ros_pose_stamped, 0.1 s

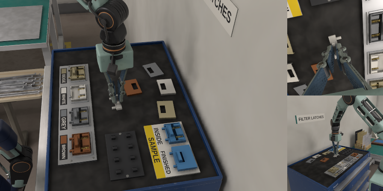R 521 -111 57, 1 0 -100, -100 -8 -1, 7. Camera 454 -837 716, 15 73 -67, 98 -18 2
pose: {position: {x: 0.5211, y: -0.1114, z: 0.0570}, orientation: {x: -0.736, y: 0.677, z: -0.003, w: 0.003}}
gripper: {position: 0.0074}

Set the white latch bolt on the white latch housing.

pose: {position: {x: 0.4743, y: -0.0827, z: 0.0582}, orientation: {x: -0.727, y: 0.687, z: -0.001, w: 0.002}}
gripper: {position: 0.0075}
